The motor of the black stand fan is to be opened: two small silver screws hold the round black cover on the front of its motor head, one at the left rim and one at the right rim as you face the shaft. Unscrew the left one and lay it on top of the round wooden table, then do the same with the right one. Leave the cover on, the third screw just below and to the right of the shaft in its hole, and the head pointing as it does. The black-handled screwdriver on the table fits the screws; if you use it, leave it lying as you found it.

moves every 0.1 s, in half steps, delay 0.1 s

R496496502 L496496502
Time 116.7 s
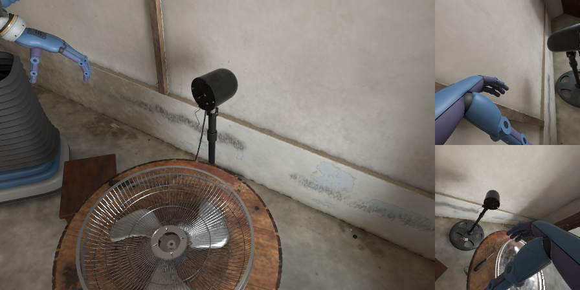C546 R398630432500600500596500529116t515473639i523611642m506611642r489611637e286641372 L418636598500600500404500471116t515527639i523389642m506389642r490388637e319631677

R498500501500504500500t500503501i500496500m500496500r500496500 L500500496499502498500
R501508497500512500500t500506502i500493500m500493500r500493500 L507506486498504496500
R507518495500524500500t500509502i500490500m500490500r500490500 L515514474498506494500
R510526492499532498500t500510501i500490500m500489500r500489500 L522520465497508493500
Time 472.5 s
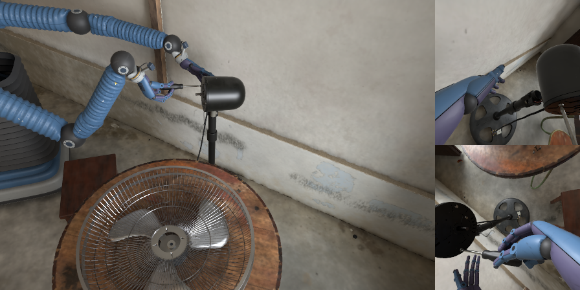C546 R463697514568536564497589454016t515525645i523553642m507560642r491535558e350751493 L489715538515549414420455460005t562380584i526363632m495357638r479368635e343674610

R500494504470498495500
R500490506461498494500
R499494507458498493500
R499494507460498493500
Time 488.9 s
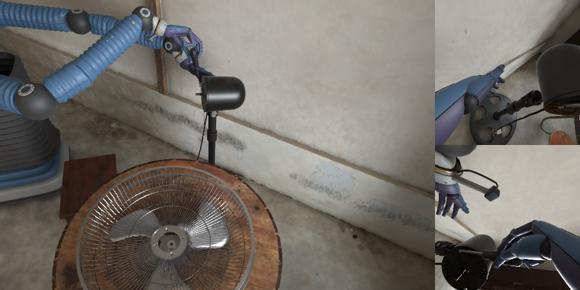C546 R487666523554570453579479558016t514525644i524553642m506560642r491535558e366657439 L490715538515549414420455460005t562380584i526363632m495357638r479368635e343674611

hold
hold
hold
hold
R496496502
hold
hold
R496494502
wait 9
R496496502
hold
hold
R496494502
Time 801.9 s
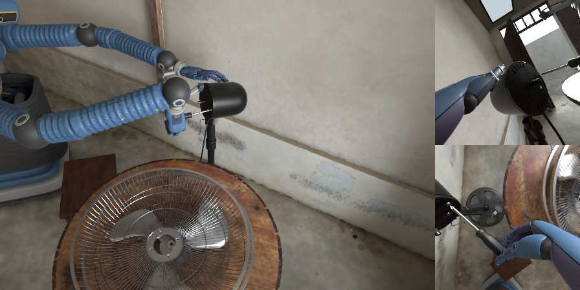C546 R470693462466558574522582446020t514528644i525563643m507563644r490552637e363676426 L499703512549568445426565515018t562380584i533347619m483347626r476358626e351689609

R503498501
R503498503 L481528486
R504498505
R504498505
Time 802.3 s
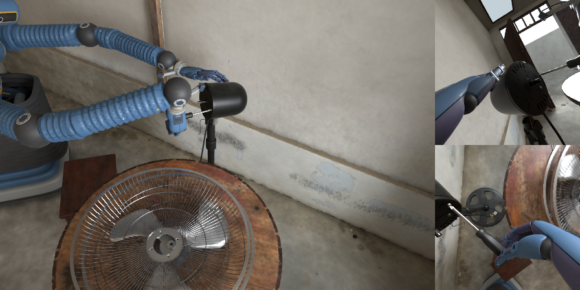C546 R471693462466558574522582446020t514528644i525563643m507563644r490552637e364676426 L499704512549568446426565515018t562380584i533347619m483347626r477358626e351689609

R504498505
R502496506496500500500
R504496505490498496500
R504490505482496494500 L479526485
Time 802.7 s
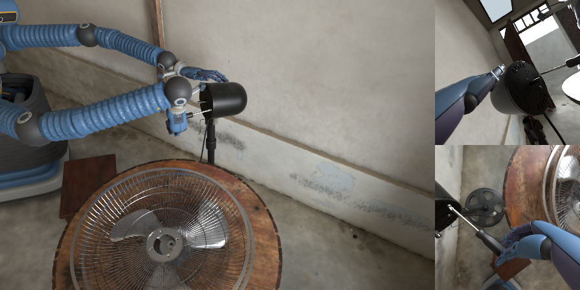C546 R471693462466559573522580445020t513528644i525563643m507564644r490553637e364676428 L499704512549568446426566515018t562380584i532347619m483348626r476358626e351690609

R502490506477496492500
R501488508472496490500
R501492508469496487500e499476507
R503488507464494487500e496472510
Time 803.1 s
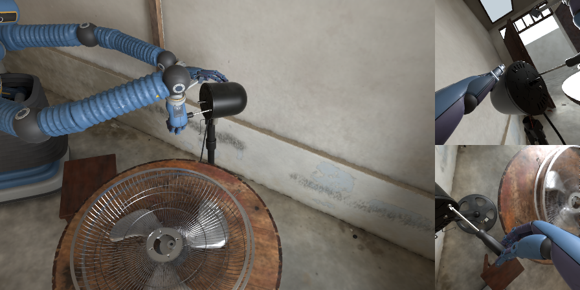C546 R471692462467573560528568432020t513528644i525563643m506564644r490553637e364673428 L499704512549568446426566515018t562380584i532347619m483348626r476358626e351689609

R502486510459494484500e500478511
R501486513454494482500e499480509
R500490515449494480500e499478509
R499488518443494478500e500476511
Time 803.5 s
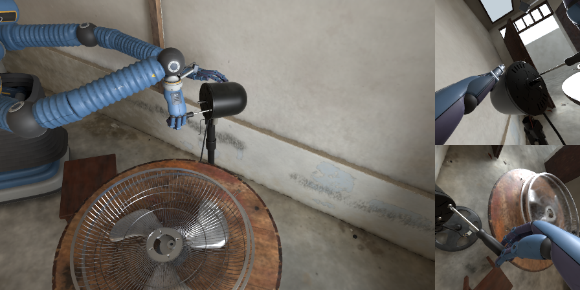C546 R472691462475591533537541417020t513528644i525563643m506564644r490552637e362667428 L499704512549568446426565515018t562380584i532347619m483348626r476358626e351689609

R498488520441494477500e498476512
R498492520440494475500e498478512
R497496519439492473500 L481528486
R497500519442492474500
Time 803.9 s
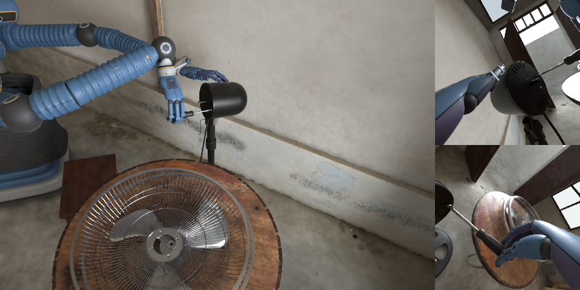C546 R471690462490599491543496410020t513528644i525563643m506564644r490553637e360661428 L498704512549568446426565515018t562380584i532347619m483347626r476358626e351689609

R496504517444492473500
R497504514446492475500e503488512
R497504514450492477500
R497500514456494482500
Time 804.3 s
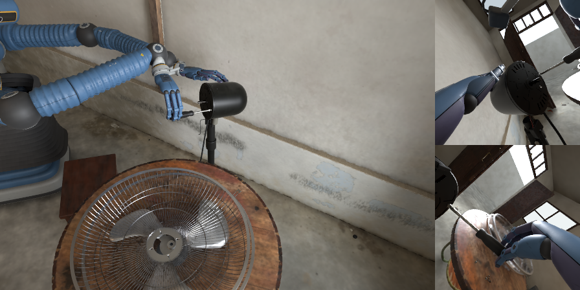C546 R471690462509588453543454422020t513528644i525563643m506564644r490553637e359658428 L499704512549568446426566515018t562380584i532347619m483348626r476358626e351690609

R498504512463496483500
R499504507476496488500
R496502500489496494500
R492498497e500498500
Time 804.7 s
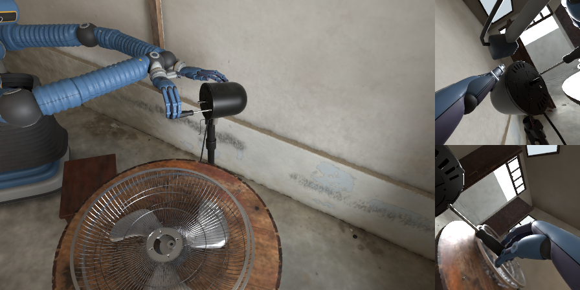C546 R471690463519574435539434436020t513528644i525563643m507563644r490552637e359657430 L499704512550568446426566516018t562380584i532347619m483348626r476358626e351690608

R488496496498500501500
R487494499506502504500
R493496494521502509500 L479526487
R499490492543506519500
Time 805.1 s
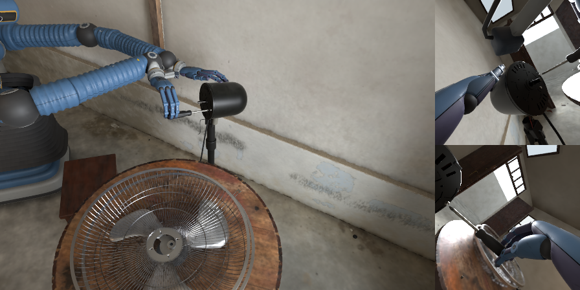C546 R469690462517576437540436434020t513528644i525563643m507563644r490552637e358656428 L499704512549568445426565515018t562380584i533347619m483347626r476358626e351690608

R505488485568508533500e504518494 Lm496514507
R508490484588510541500e508520499
R509496479600512543500e515532500
R511502478604510543500e521544504 L481528486
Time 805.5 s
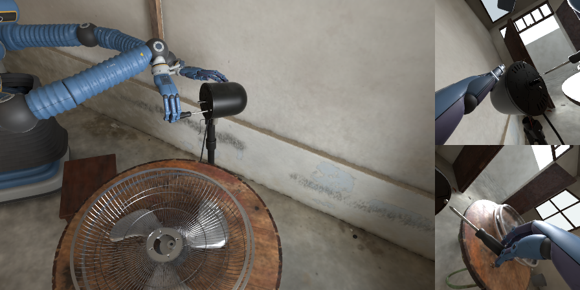C546 R469690461493599485544489411020t514528644i525563643m507563644r490552637e357659426 L498703512548568445425565515018t562380584i533347619m483347626r477358626e351689609

R507512480605510539500e525554503
R507518486596510534500e525558507
R505518491583510528500e526552511
R504516498563508522500
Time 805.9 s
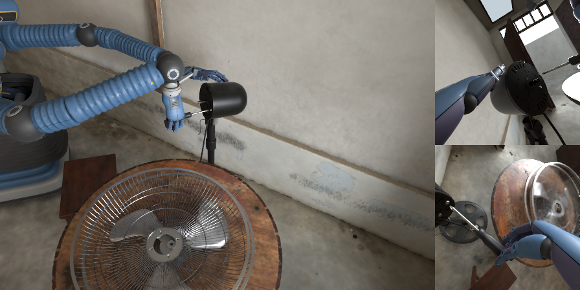C546 R470692461469578554530562428020t514528644i525563643m507563644r490552637e361668425 L499704512549568446426565515018t562380584i533347619m483348626r476358626e351689609

R503508501540506514500 L479526487
R501504502522502506500
hold
hold
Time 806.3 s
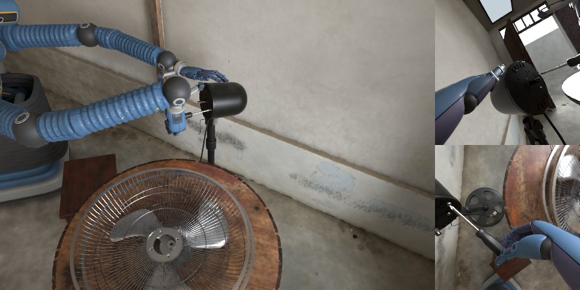C546 R470693462465558574522582446020t514528644i525563643m507563644r490552637e363675426 L499704512549568446426566516018t562380584i532347619m483348626r476358626e351689609

R500498500 L479526485
hold
hold
hold
R501500502
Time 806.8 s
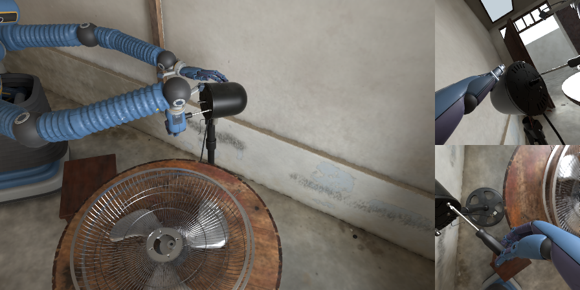C546 R470693462465558574522581446020t514528644i525563643m507563644r490552637e363675426 L499703512549568445426565515018t562380584i532347619m483348626r476358626e351689609

R503500503
R504500505
R504498505
R504498505
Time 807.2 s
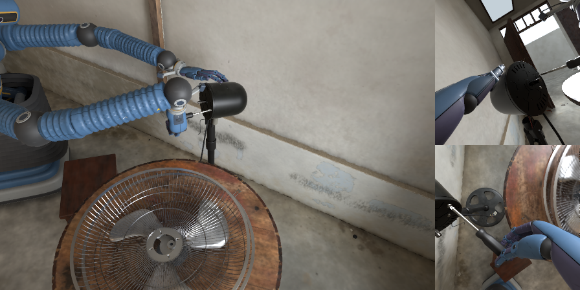C546 R471693462465558574522581446020t513528644i525563643m507563644r490552637e364675427 L498703512549568445425565515018t562380584i533347619m483348626r476358626e351689609

R504498505
R502496506493500499500
R504492505485498495500
R503492507479498491500
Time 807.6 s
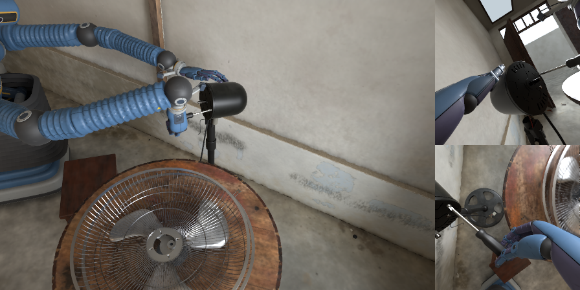C546 R471693462465560572522580444020t513528644i525563643m507564644r490553637e364675428 L499704512549568446426566516018t562380584i532347619m483348626r476358626e351689609

R503490507475496491500
R503488507469496489500
R502486510467496488500
R503486507462494486500e496472510
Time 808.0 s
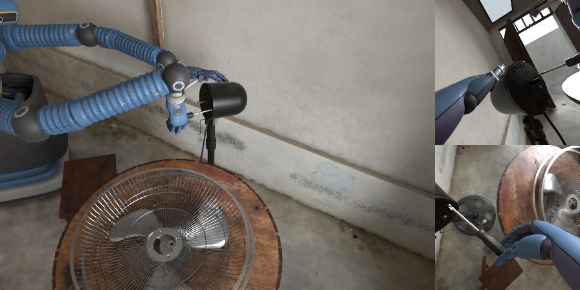C546 R471692462468575558529566430020t513528644i525563643m506564644r490553637e364671428 L499704512549568446426566515018t562380584i532347619m483348626r476358626e351689609

R502486510456494483500
R500484515451494481500
R500490515446494479500
R499488518441494477500
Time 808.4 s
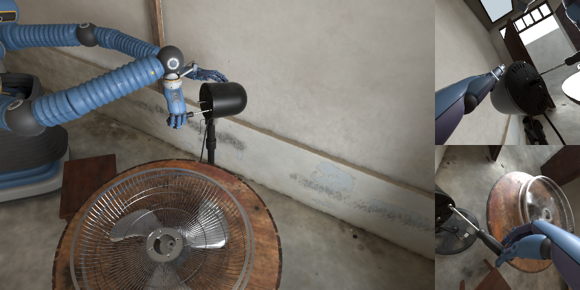C546 R471691462476593529538536415020t513528644i525563643m506564644r490552637e361665428 L499704512549568446426565515018t562380584i532347619m483348626r476358626e351689609

R498488520438494476500e499474513
R498492520440492475500e498478512
R497496519442492474500e498482510
R496502517442492474500e499488509
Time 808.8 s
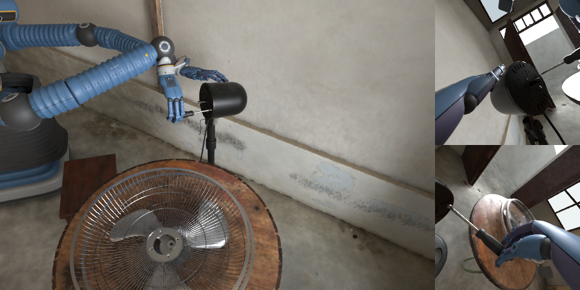C546 R471690462492599486544491411020t513528644i525563643m506564644r490553637e359659428 L498703512549568446426565515018t562380584i532347619m483348626r476358626e351689608

R496500517444492473500e503488512
R497502514449492476500e506490515
R497504514454494478500e507492517
R500502511460494482500e511500517
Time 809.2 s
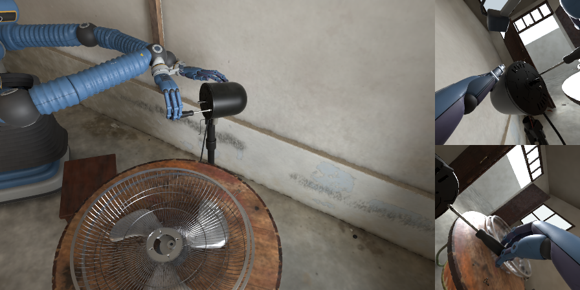C546 R471690463510586450543450424020t513528644i525563643m506564644r490553637e358656429 L499704512549568446426565515018t562380584i532347619m483348626r476358626e351689608

R499504509468494485500e512514508
R495502504481496491500e511522500
R494500500
R490496496
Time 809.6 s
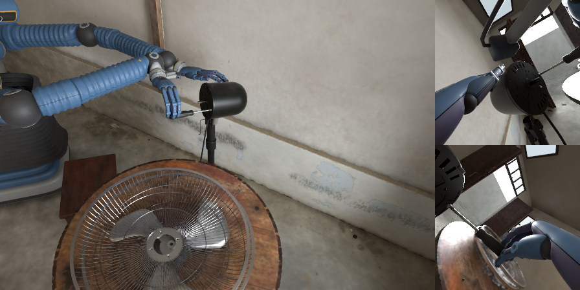C546 R471690463519573435539433437020t513528644i525563643m507563644r490552637e359657429 L499704512549568446426566516018t562380584i532347619m483348626r476358626e351689608

R487494495503500501500
R490494496513502505500 L479526487
R496492495529504514500
R501490493554508525500
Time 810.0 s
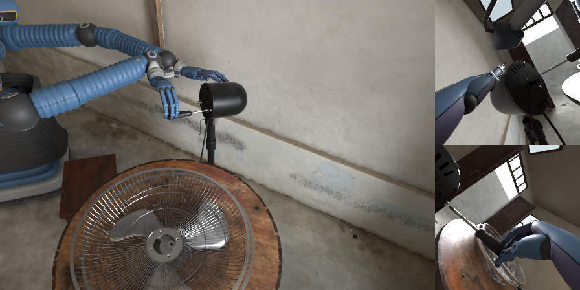C546 R469690462517578440541439432020t513528644i525563643m507563644r490552637e358658427 L499704512549568446426565515018t562380584i532347619m483348626r476358626e351689609

R507488484575510536500e506514500
R509492479591510543500e507514501 L481528486
R511496478600510543500e515528505
R509508479604510542500e519542505
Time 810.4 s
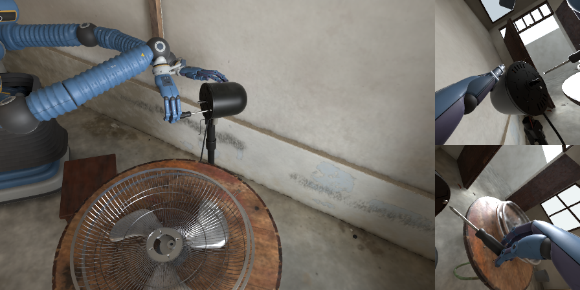C546 R469690461489599492543498410020t514528644i525563643m507563644r490552637e358660426 L498703512549568446426565515018t562380584i532347619m483348626r476358626e351689608

R508518482604510537500
R505518487593510531500
R506516493576510527500
R503512501553508519500 L479526487
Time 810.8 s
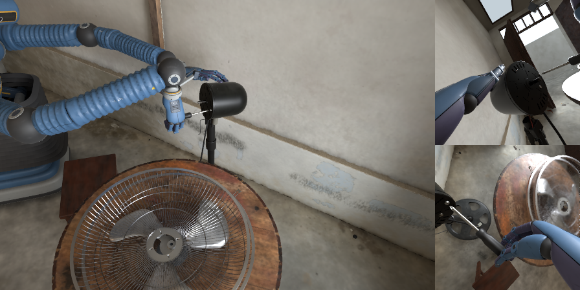C546 R470692461468574559529567431020t514528644i525563643m507563644r490552637e361670425 L499704512549568446426566516018t562380584i532347619m483348626r476358626e351690609

R503508501532504510500
R500502500515502505500
hold
hold
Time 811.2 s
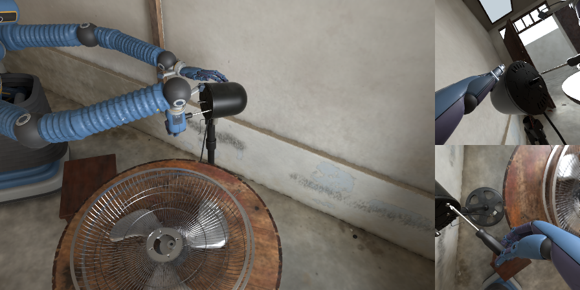C546 R470693462465557574521582447020t514528644i525563643m507563644r490552637e364676426 L499704512549568446426566516018t562380584i532347619m483348626r476358626e351689609

L479526485
hold
hold
R498498501
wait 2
R498496501
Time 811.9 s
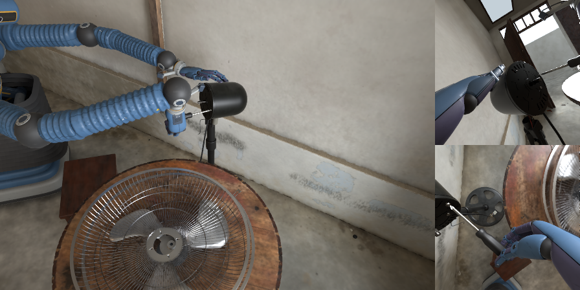C546 R470693462465558574521582446020t514528644i525563643m507563644r490552637e364676426 L499704512549568445426565515018t562380584i532347619m483348626r476358626e351689609

hold
hold
hold
R496498500 L482526488
R492498497 L483524490
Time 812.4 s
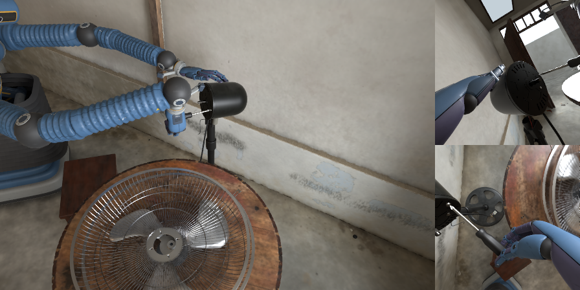C546 R470693462465558574521582446020t514528644i525563643m507563644r490552637e364676426 L498703512549568445426565515018t562380584i532347619m483348626r476358626e351689609

R489496494e498500496 L483520490
R485496495e497500493 L483518490
R478494494e489502485 L484514492
R475498491 L484516493
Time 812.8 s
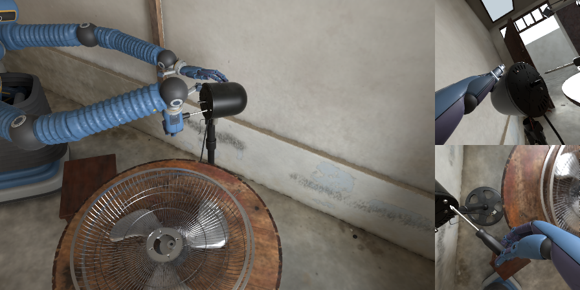C546 R467692461465558574521582446020t514528644i525563643m507563644r490552637e362676423 L499703512548568445425564514016t562380584i533349621m483350627r477360628e351689608

R471492486 L482510494m496512506
R467490488 L483504496
R466492486 L480500499m496512506
R469492487 L479496502m496511505r506508504e498502490
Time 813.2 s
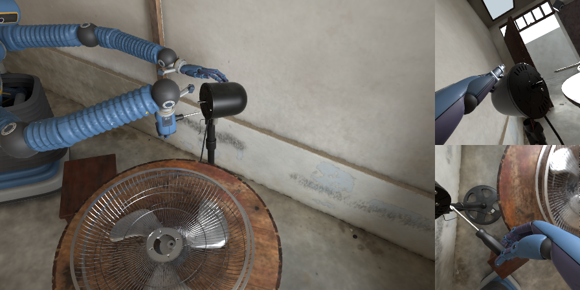C546 R461692458465558574521581446020t514528644i525563643m507563644r490552637e357677416 L498701512546569445424563514013t562380584i533352623m484353629r477363629e351689609

R472494490 L480488504m496511505r505508504
R478494494 L479480507r504508504
R485500495 L480482508i501512507
R491498499 L482478509i503511506
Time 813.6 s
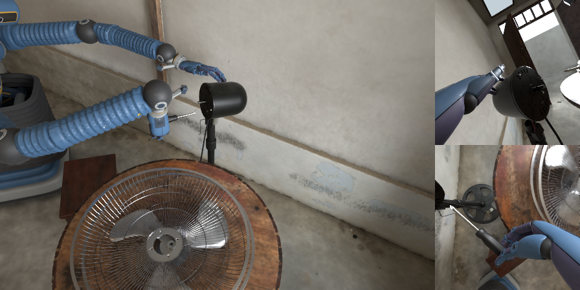C546 R456691455465558574521582446020t514528644i525563643m507563644r490552637e352678411 L497698514544571446422560516005t562380584i530360630m482361633r479375635e351686611

L484480509i503509505
R496498502 L488486507i502507504
hold
Li500502501
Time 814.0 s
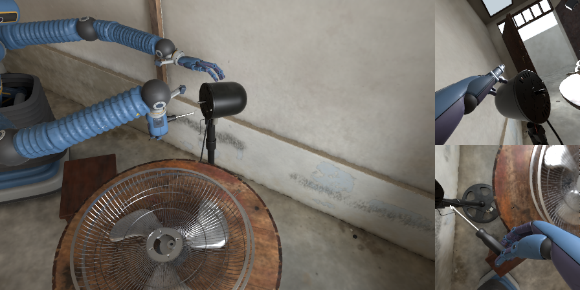C546 R456691455465558574521582446020t514528644i525563643m507563644r490552637e351678410 L495695515543572446421559517000t562380584i533371636m482361634r480375635e350683613

hold
hold
R498496501 L492496501
R496480502e515516511 L491482499e502528478
R494462500501500497500e514506514 L489458500501500497500e500536468
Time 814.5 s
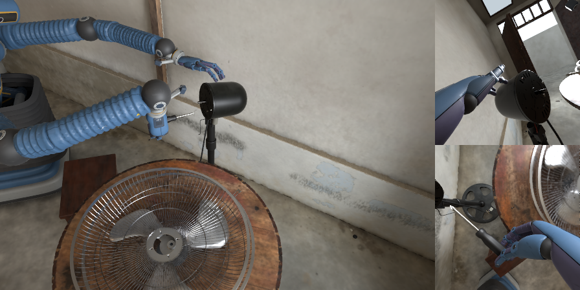C546 R456691455465558574521582446020t514528644i525563643m507563644r490552637e352678410 L495694515543572446421559517000t562380584i533372636m482361634r480375635e350683614

R494446500e508478514 L490442502e494526455
R494434500e508460518 L490432502e489512442
R495450504e510466520 L492454501e488506440
R499472503500500500500e509474516 L497476503e489498446
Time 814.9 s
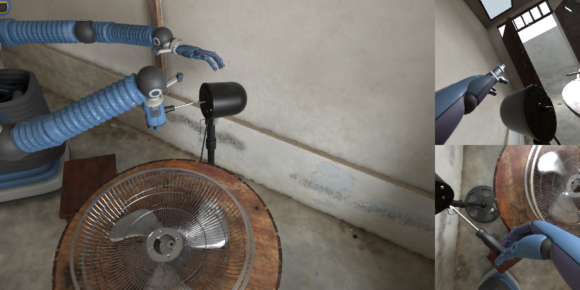C546 R454678455466558574523582447020t514528644i525563643m507563644r490552637e352673411 L494680514543572446422560518000t562380584i533372636m482361634r480375635e349685609

R501472502e506474515 L496474502e486486451
R498464501e506468515 L492462501499500498500e486476450
R496458502e507460517 L493458503e481468443
R497462503e508460518 L493464503e481464439
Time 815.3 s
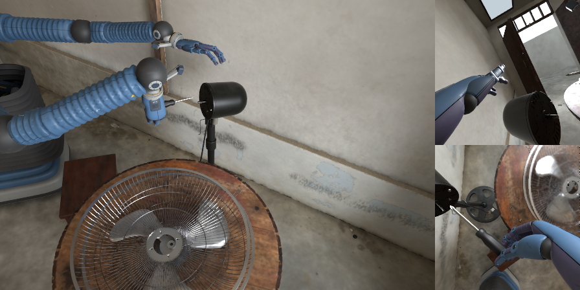C546 R455672455466558574523582447020t514528644i525563643m507563644r490552637e352666413 L495674515544572446422560517000t562380584i533372636m482361634r480375635e347682603

R502470504498500501500e509464522 L494476502e480454441
R503476503e508464520 L496482500501500502500e479434450
R501484502498500501500e507470517 L495488504499500503500e481428460
R499500503e508490514 L492500508e490456472
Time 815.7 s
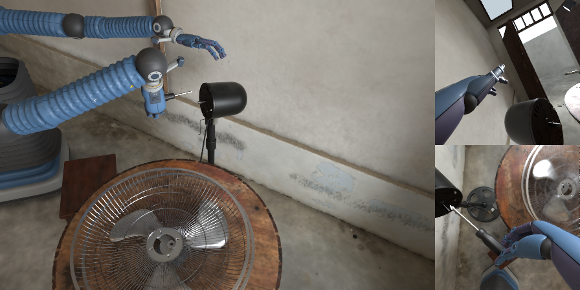C546 R455666455466558574522582447020t514528644i525563643m507563644r490552637e351657415 L495669514543572446422560518000t562380584i533372636m482361634r480375635e343672595

L492504508
R501504502
R500494500500500500500
hold
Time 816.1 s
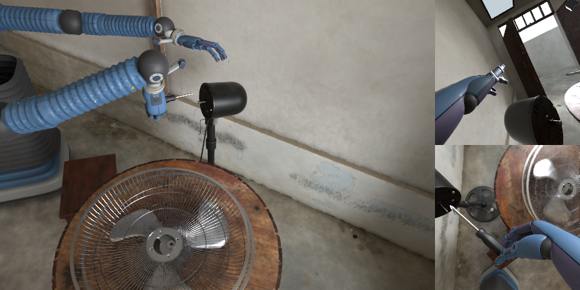C546 R456668455465558574522581446020t514528644i525563643m507563644r490552637e351656415 L496671515542572445421559517000t562380584i533372636m482361634r480375635e342667594

hold
R488496498496502500500
R484506492489504500500
R472520485481508497500
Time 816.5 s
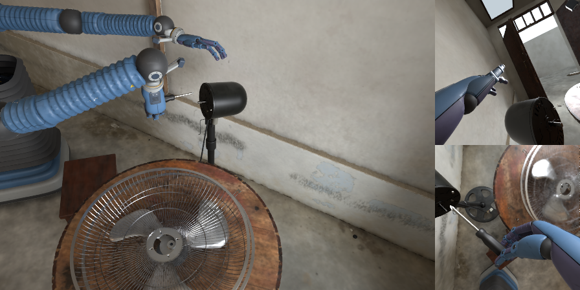C546 R455667455466560573521580444020t514528644i525563643m507563644r490552637e351655414 L495670515542572445421559517000t562380584i533372636m482361634r480375635e342666594

R460530477474510495500
R455532475468512496500
R455532475466512497500
R455536475465512495500
